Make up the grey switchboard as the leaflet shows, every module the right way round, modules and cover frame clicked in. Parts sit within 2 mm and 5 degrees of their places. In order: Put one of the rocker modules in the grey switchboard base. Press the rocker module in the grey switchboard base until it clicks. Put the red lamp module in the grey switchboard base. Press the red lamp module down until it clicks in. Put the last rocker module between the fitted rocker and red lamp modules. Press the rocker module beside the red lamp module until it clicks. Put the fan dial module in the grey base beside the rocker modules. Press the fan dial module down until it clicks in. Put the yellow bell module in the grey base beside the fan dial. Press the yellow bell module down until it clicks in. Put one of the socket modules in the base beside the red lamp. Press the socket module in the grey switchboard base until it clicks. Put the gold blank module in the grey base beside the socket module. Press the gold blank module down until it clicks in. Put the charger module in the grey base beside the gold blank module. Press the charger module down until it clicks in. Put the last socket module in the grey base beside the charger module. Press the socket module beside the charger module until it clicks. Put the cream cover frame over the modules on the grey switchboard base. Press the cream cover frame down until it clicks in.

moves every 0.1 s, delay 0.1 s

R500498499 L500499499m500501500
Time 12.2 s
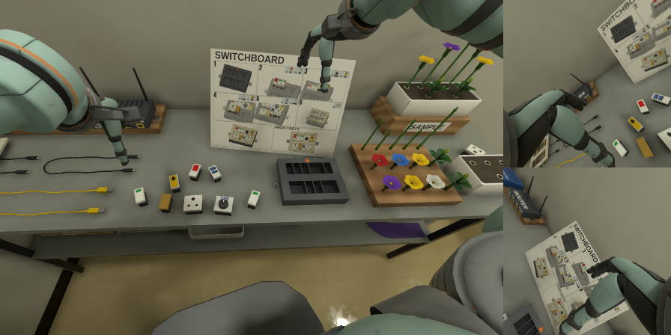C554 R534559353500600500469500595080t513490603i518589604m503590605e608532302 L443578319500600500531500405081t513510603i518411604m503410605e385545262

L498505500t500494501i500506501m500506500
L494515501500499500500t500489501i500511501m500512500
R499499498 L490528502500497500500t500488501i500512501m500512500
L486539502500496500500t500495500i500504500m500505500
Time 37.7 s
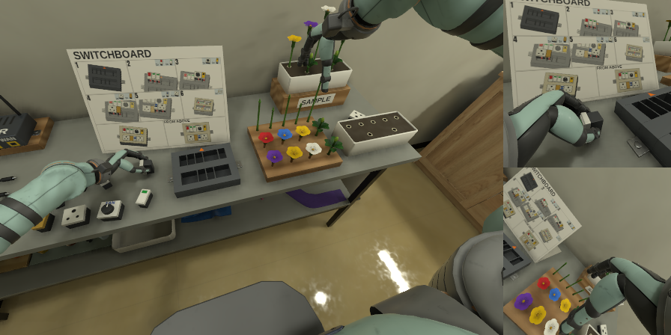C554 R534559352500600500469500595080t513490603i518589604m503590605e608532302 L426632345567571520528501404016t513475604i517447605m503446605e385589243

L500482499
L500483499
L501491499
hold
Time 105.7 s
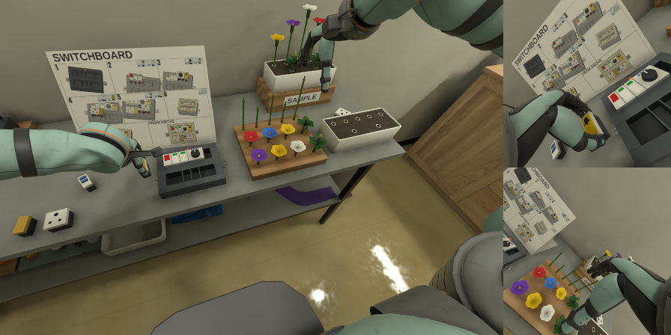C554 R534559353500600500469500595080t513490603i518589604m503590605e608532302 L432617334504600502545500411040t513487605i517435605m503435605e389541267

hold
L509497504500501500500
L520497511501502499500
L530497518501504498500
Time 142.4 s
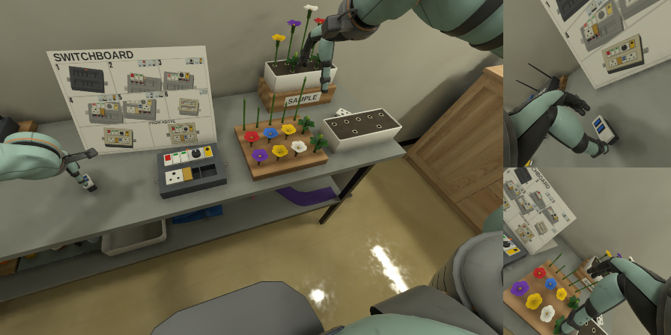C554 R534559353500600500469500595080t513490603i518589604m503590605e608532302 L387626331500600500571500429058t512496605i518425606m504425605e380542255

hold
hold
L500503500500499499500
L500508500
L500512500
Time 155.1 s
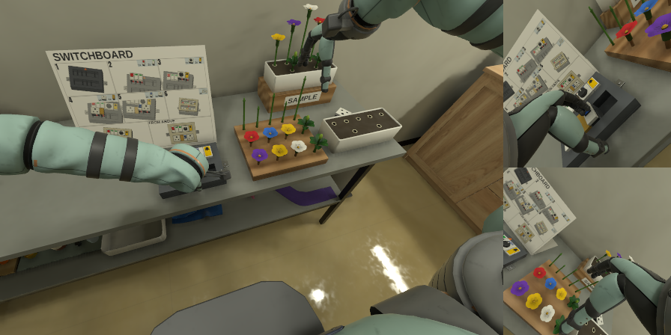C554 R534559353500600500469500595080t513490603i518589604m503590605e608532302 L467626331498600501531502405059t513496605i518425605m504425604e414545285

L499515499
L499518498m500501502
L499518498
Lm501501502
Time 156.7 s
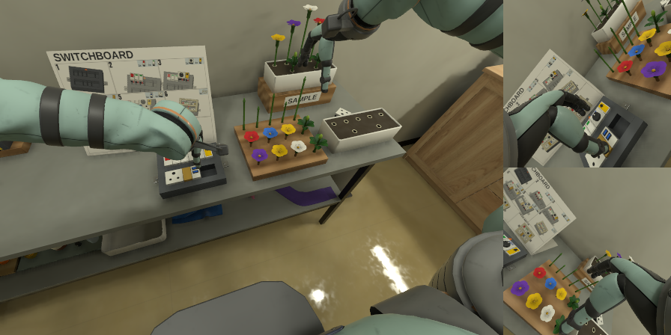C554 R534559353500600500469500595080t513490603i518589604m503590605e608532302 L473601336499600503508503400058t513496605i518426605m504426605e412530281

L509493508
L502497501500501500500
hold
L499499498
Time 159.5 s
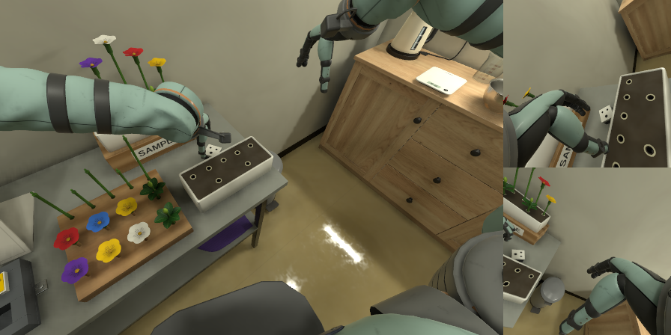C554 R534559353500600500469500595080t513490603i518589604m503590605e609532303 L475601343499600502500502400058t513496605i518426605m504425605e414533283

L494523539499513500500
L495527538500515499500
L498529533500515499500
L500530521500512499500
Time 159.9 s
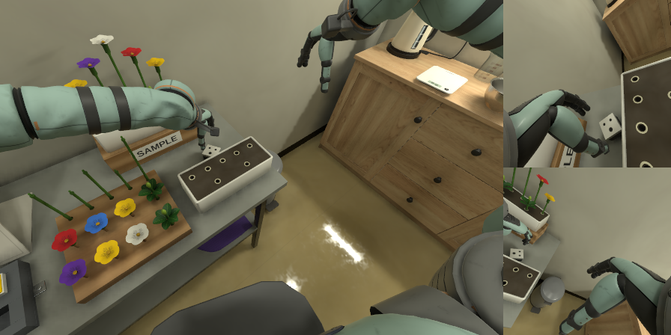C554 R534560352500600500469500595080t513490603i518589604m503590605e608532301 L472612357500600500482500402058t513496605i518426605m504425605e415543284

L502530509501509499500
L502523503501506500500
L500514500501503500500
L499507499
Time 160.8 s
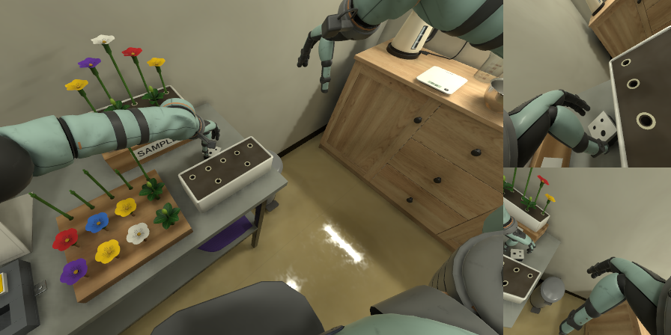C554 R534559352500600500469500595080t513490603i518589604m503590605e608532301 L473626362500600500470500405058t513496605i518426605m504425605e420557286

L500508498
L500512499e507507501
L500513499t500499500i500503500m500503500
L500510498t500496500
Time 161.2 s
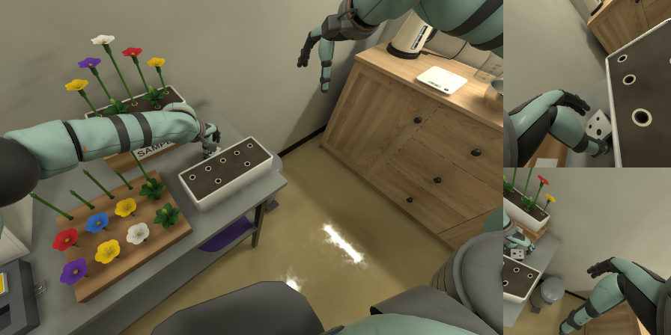C554 R534559353500600500469500595080t513490603i518589604m503590605e608532301 L474629362500600500469500405058t513496605i518426605m504425605e421559286

L500506498
L499502498500500500500t500499500i500502500
Lt500492500i500506500m500504500
Lt500499500i500501500m500501500
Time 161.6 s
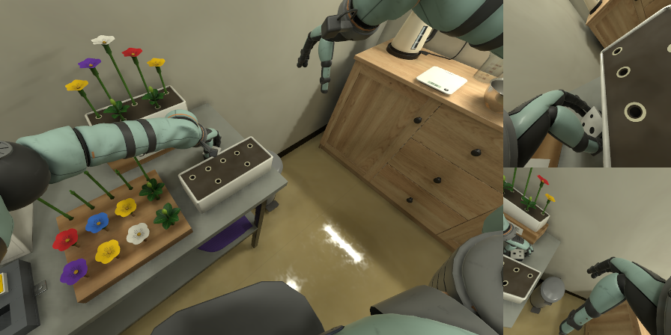C554 R534560353500600500469500595080t513490603i518589604m503590605e608532301 L474633362500600500469500405052t513493605i518429605m504428605e422561286

Lt500493500i500504500m500503500
Lt499500500i500502500
Lt499497500i500505500m500505500
Lt500501500i500501500m500505500
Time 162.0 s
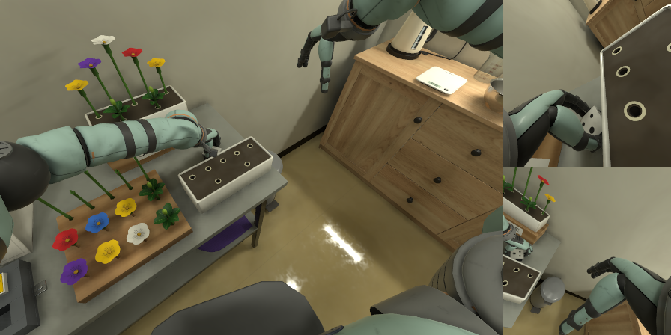C554 R534560353500600500469500595080t513490603i518589604m503590605e608532302 L474633362500600500469500405044t513489605i518433605m504432605e422561286

Lm500505500
Lt500495499i500504499m500501499
Lt500485498i500509499m500502499
Lt501478496i499513498m500505499
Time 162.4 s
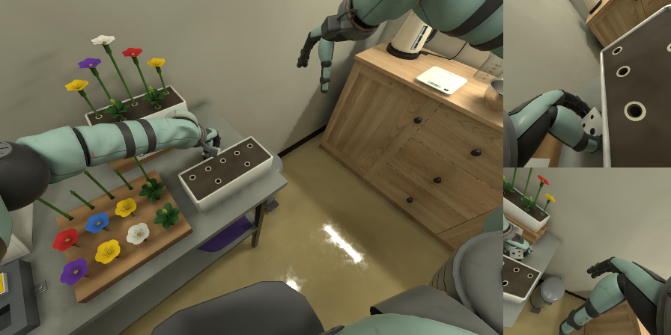C554 R534560353500600500469500595080t513490603i518589604m503590605e608532302 L474633362500600500469500405043t513490605i518434605m504435605e422561286

L500496499m500506499
L500492499t502479495i499515497m500508498
L499487498t502479496
L499482498m500508498
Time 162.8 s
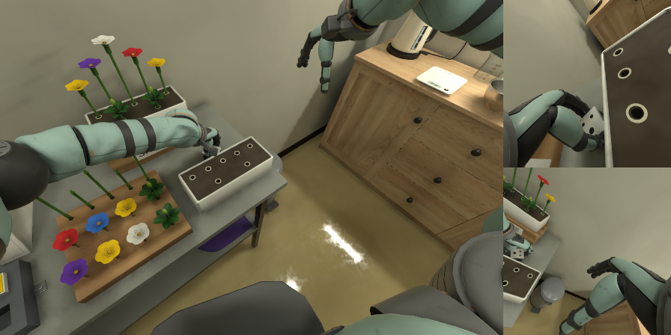C554 R534560353500600500469500595080t513490603i518589604m503590605e608532301 L474631362500600500469500405040t513487604i517435605m504434605e422559286

L500484498
L500491498
hold
hold
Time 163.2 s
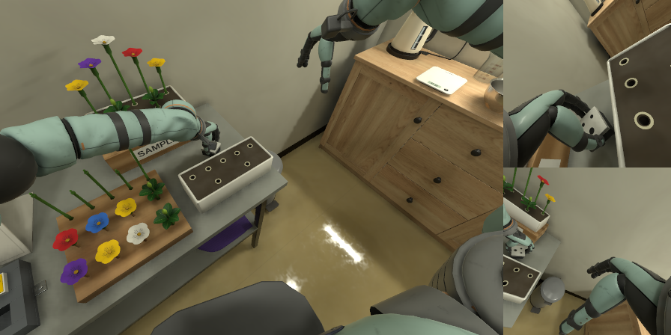C554 R534560353500600500469500595080t513490603i518589604m503590605e608532302 L474627362500600500469500405040t513487605i517435605m503435605e421557286

L499486499500503500500
L499472498500507500500
L499460497500511500500
L498450496500514501500
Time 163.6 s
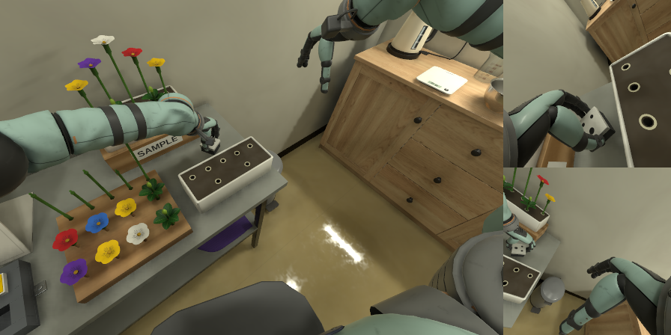C554 R534560352500600500469500595080t513490603i518589604m503590605e608532301 L473619362500600500462500408040t513487605i517435605m503435605e418552286

L496447491500515501500
L493449483500516500500e480478491
L487457472500518500500e471481485
L481468462500518500500e465488480
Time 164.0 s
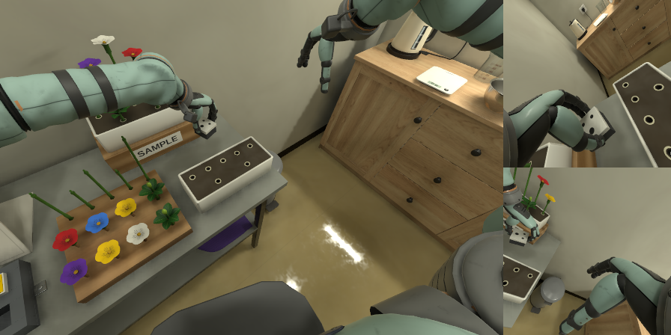C554 R534560352500600500469500595080t513490603i518589604m503590605e608532301 L472600358499600501444500417040t513487605i517435605m503435605e412544283

L478481456500519500500e462496475
L476493452500520500500
L476501450499520500500
L476506450499520500500
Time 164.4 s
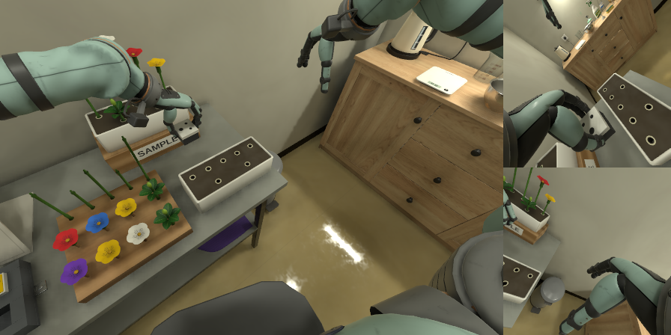C554 R534560353500600500469500595080t513490603i518589604m503590605e608532302 L463591341499600503423501437040t513487605i517435605m503435605e395541272

L475508451499521500500
L474508451500521501500
L475508451500521501500t500479495
L474508451499521500500
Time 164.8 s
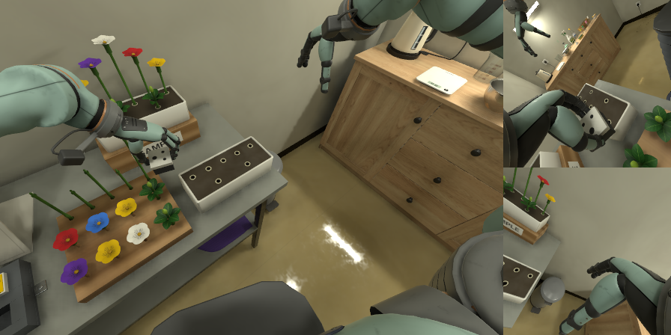C554 R534560353500600500469500595080t513490603i518589604m503590605e608532302 L453594319499600504407501463040t513487605i517435605m503435605e382545257

L473508452499522500500
L473509453499522500500
L472509454499521500500
L471509454499521500500e488495464
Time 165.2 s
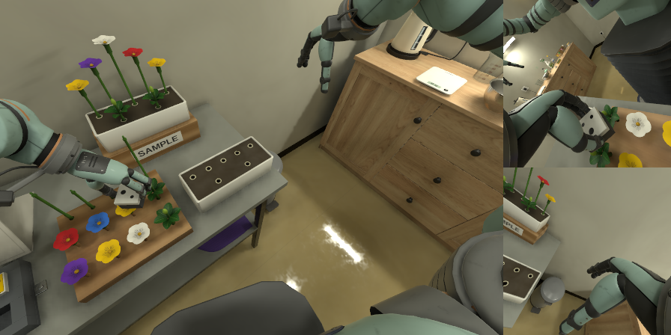C554 R534559353500600500469500595080t513490603i518589604m503590605e609532302 L441598299500600505400501495040t511487604i517436605m503435605e373547242

L470509454500521500500
L468509455500521500500
L466509457499521501500t503479496
L465510459499520501500
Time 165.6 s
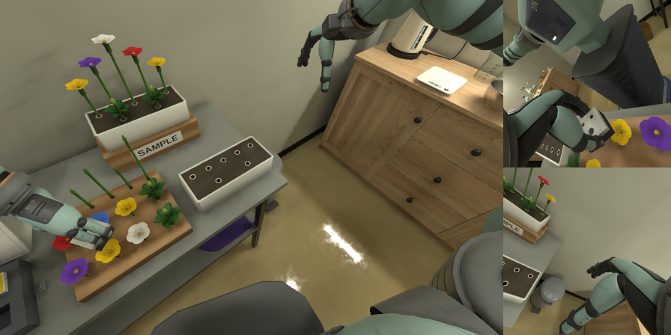C554 R534559353500600500469500595080t513490603i518589604m503590605e609532302 L428601279502600506404501526040t511487604i517436605m503435605e369544225

L463510462499519500500
L459510465499519500500
L456511469500518501500
L453512473500517501500
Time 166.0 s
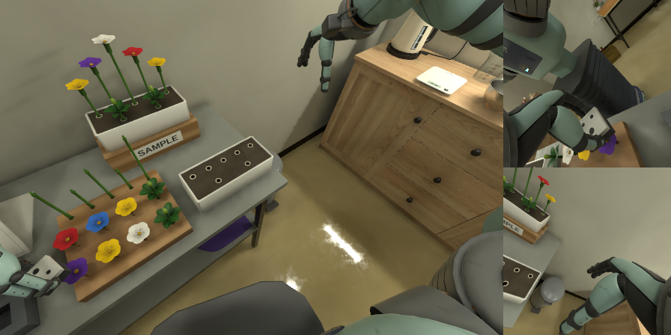C554 R534559353500600500469500595080t513490603i518589604m503590605e608532302 L412606263504600505415501553040t512487604i517436605m503435605e369540211

L452513476499517501500
L454515478499515501500
L461518482499512501500
L469520485500510501500
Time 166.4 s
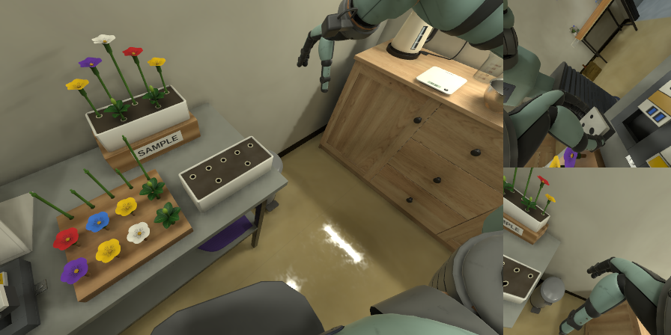C554 R534559353500600500469500595080t513490603i518589604m503590605e608532302 L392612253506600505431501572040t512487604i517436605m503435605e370537205

L481518490
L493514495
L499508498
L500503499
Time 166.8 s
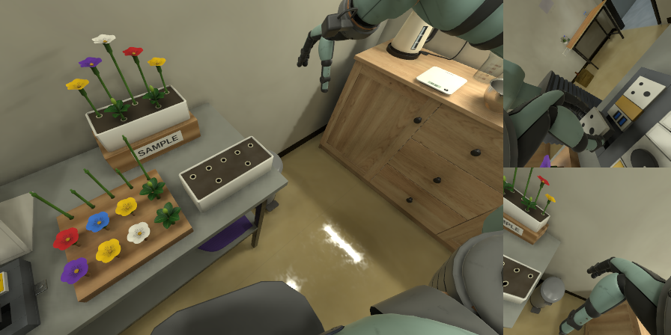C554 R534559353500600500469500595080t513490603i518589604m503590605e609532302 L383620249506600504438500578040t512488604i517436605m503435605e369540205

hold
hold
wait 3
L501499500
L502499500
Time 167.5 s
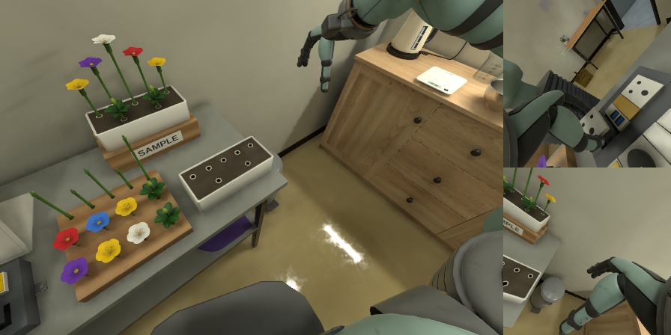C554 R534559353500600500469500595080t513490603i518589604m503590605e609532302 L382621249505600504438500578040t512487604i517436605m503435605e369541205

hold
hold
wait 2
Lt501479496i500514497
hold
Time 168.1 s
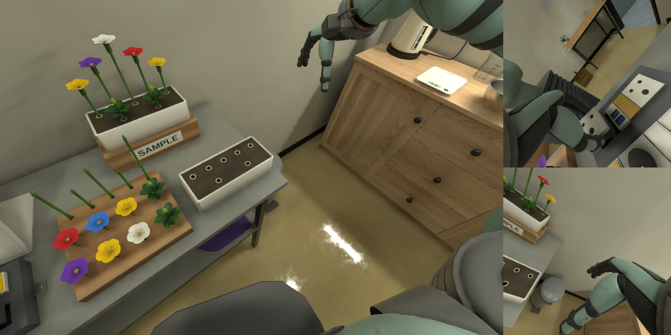C554 R534559353500600500469500595080t513490603i518589604m503590605e609532302 L383622249505600504438500578040t512488604i517436605m503435605e369541206

hold
hold
L500499499
L500501498500500499500
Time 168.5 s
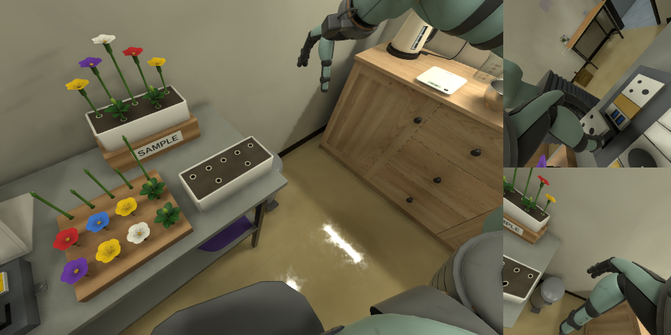C554 R534559353500600500469500595080t513490603i518589604m503590605e609532302 L383622249505600504438500578040t512488604i518436605m504435605e369541206

L500503498
L501502498
L501502499
L501503499
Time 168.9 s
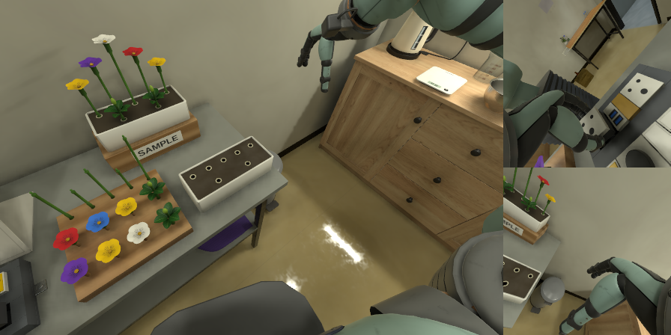C554 R534559353500600500469500595080t513490603i518589604m503590605e609532302 L383623249506600504438501578040t512488604i518436605m504435605e369542206

L500503499
L499502498
L499501497
L500502499498500502500
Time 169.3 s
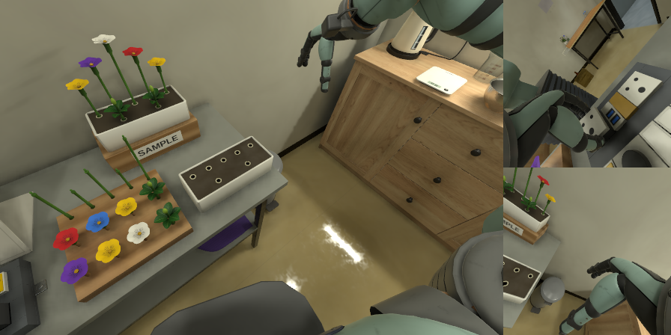C554 R534559353500600500469500595080t513490603i518589604m503590605e609532302 L382625249506600504438501578040t512488604i518436605m504435605e369543206

L502503501497500504500
L503503501497500505500
L503503500497500505500
L502503500497500503500
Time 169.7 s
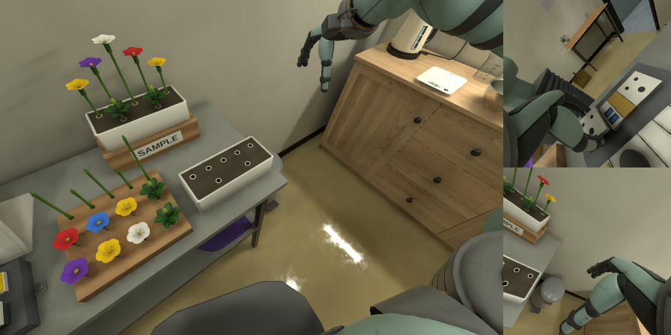C554 R534559353500600500469500595080t513490603i518589604m503590605e609532302 L383627249500600499437501578040t512488604i518436605m504435605e368545208

L501503500
L501503499
L500502499e499499504
L500501499
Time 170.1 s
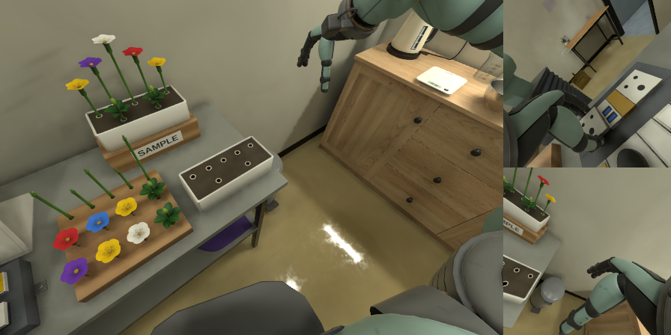C554 R534559353500600500469500595080t513490603i518589604m503590605e609532302 L383629249499600497437501578040t512488604i518436605m504435605e368546209

hold
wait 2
L501498499t501486498i500509498m500505499
L501497499t500497500i500502500m500501500
Lt500501500i500499500m500499500
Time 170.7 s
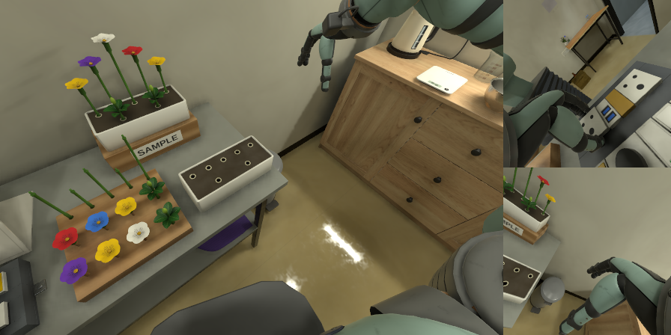C554 R534559353500600500469500595080t513490603i518589604m503590605e609532302 L383629249499600498437501578040t512488604i518436605m504435605e368545210

Lt500501500i500498500m500498500
Lt500501500i500498500m500498500
L501497499t500502500i500498500m500497500
L501492499t500506500i500494500m500494500
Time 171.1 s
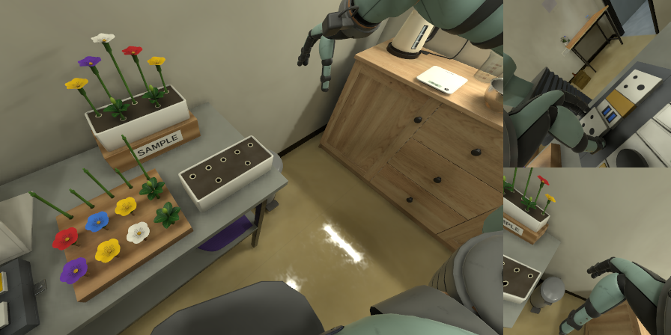C554 R534559353500600500469500595080t513490603i518589604m503590605e609532302 L383628249499600498437501578045t512490605i518433605m503433605e368545210

L502487497500501500500t501506500i500492500m500493500
L507490492
L512496488501500499500
L514499485502500499500
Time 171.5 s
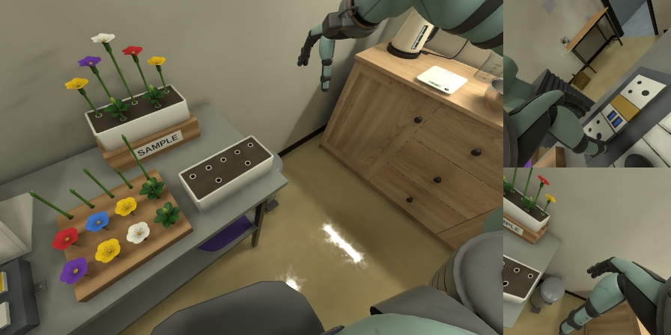C554 R534559353500600500469500595080t513490603i518589604m503590605e609532302 L384625247499600498438501579057t512496605i518426605m503426605e369543208

L513499485
L508502490
L503505496t500499500
L501506499
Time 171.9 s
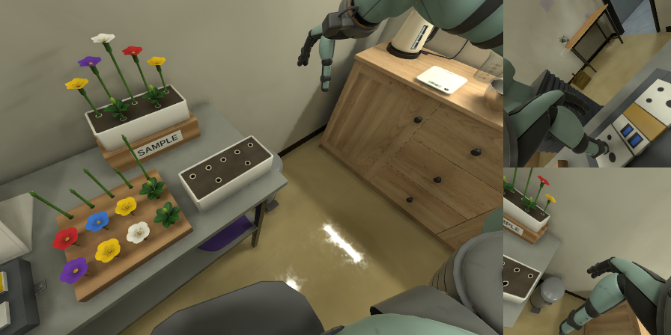C554 R534559353500600500469500595080t513490603i518589604m503590605e608532302 L389626242500600499438500579059t513497605i518425605m503425605e369540205

L500507500
L500509500
L500511499500501499500
L499511499
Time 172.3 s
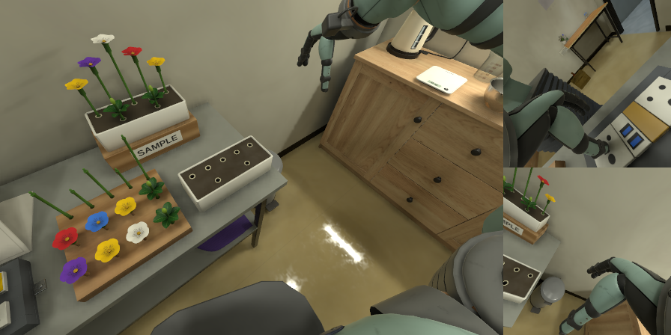C554 R534559353500600500469500595080t513490603i518589604m503590605e608532302 L389627242498600501438499578059t514497604i518425605m503425605e368541205

hold
Lt497497501
Lt497497501
L498509500t497497501
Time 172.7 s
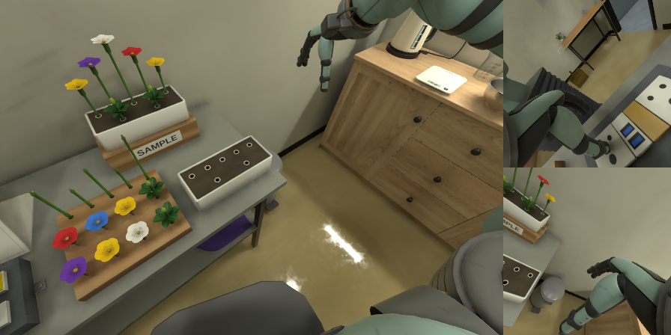C554 R534559353500600500469500595080t513490603i518589604m503590605e607532303 L388628243497600503439496579060t514498604i518425605m503425605e368541205

L500502499498500498500t496497501
L501494499499500499500t497495500i500503500m500503500
L501485499499499499500t498490500i500509500m500508500
L501475498499495499500t501490499i500512500m500511500
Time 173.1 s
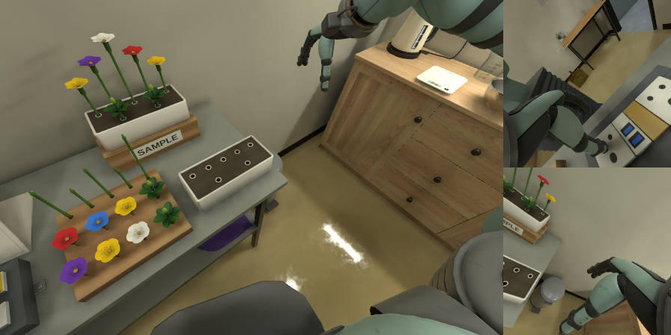C554 R534559353500600500469500595080t513490603i518589604m503590605e609532302 L390625242497600503438496578051t512492605i518429605m503429605e371538202

L503465499499488500500t501499500i500502500m500501500
L505460503500482500500t501493499i500505499m500503499
L511468515500479499500t500497500i500503500m500504500
L518480527499477499500t500499500i500501500m500502500
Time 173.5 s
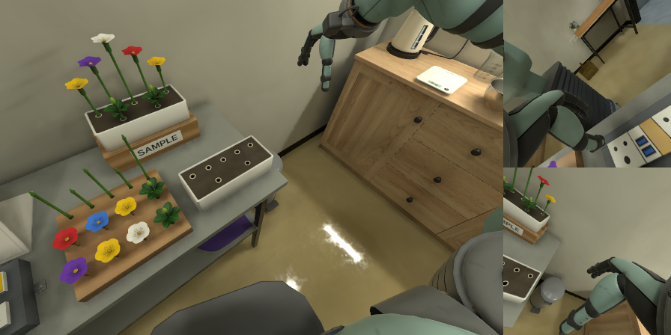C554 R534559353500600500469500595080t513490603i518589604m503590605e608532302 L392610245497600502421496561036t513485604i518437605m503435605e372530198

L521489534499476499500t500493499i500505500m500502500
L523493536500475499500t500499500i500501500m500501500
L524494536501475499500t500494500i500504500m500502500
L523495533501475500500t500502500i500498500
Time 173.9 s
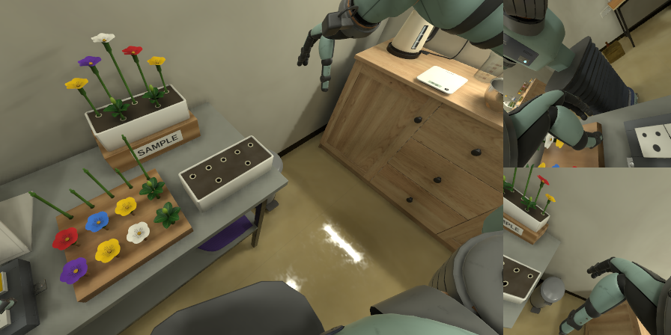C554 R534559353500600500469500595080t513490603i518589604m503590605e609532302 L402607260497600500404497528031t513482604i518439605m503437605e371535204

L520495528501478500500t500502500
L516496522501483499500i500498500
L508498512501490499500
hold
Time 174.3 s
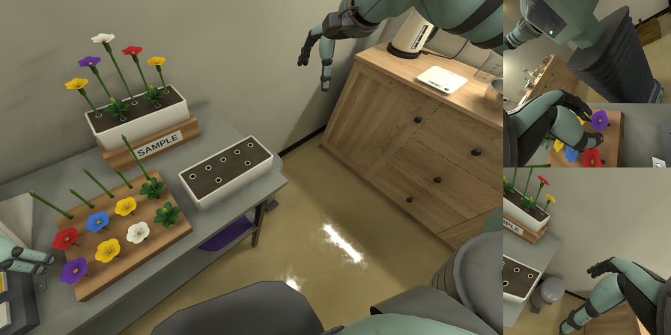C554 R534559353500600500469500595080t513490603i518589604m503590605e608532302 L408605270498600499400498504033t513483604i518437605m503438605e370537207

hold
L501498499
hold
hold
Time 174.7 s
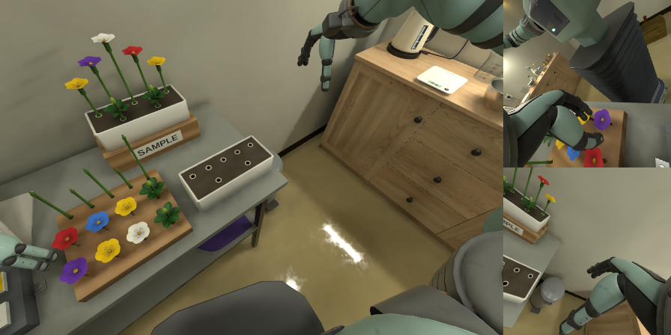C554 R534559353500600500469500595080t513490603i518589604m503590605e609532302 L408605270498600500400498502033t513484604i518437605m503438605e370537207

B500503501
B499508502
B497514504
B496520505
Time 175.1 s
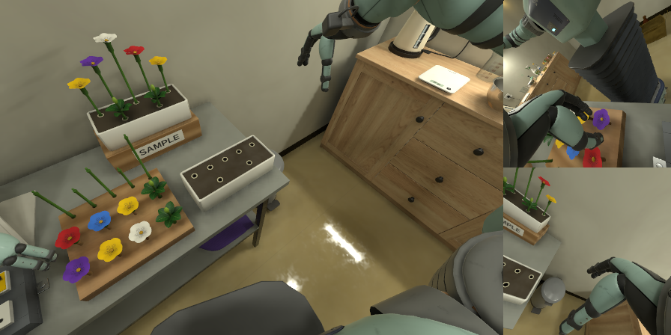C554 R534559352500600499469500595080t513490603i518589604m503590605e608532301 L408605270498600500400498502033t513484604i518437605m503438605e369537207

L497500497 B495526507
B494531508
B493536509
B493541511
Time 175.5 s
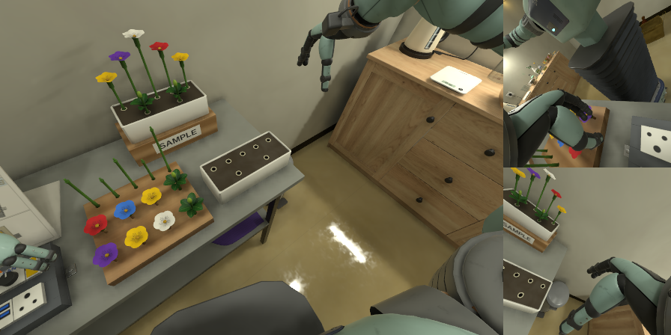C554 R534559352500600500469500595080t513490603i518589604m503590605e610532302 L408605270498600500400498502033t513484604i518437605m503438605e371537208

B492546513
B491550513
B490554514
B489558515
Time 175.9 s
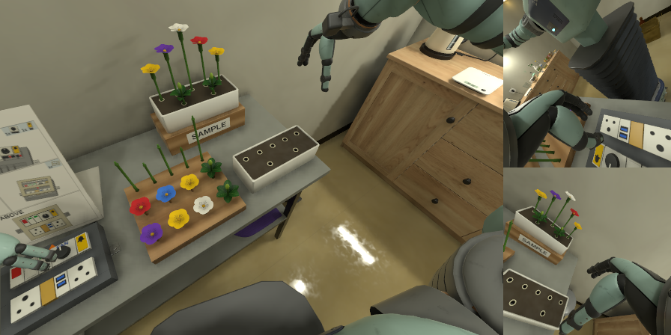C554 R534559352500600500469500595080t513490603i518589604m503590605e608532301 L408605270498600500400498502033t513484604i518437605m503438605e369537207

B488561516
B488564517
B487566518
B487568518
